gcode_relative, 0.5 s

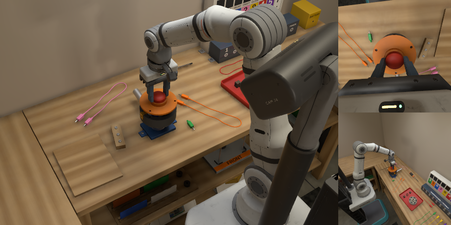R 508 75 1007, 1 0 -100, 1 100 0, 45. Base. Camera -334 593 1920, 59 -39 -71, -53 -84 2

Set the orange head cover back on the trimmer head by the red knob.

G91 G1 X0.2 Y0.9 Z-9.8 A0.0 B0.0 C0.5 S35.4
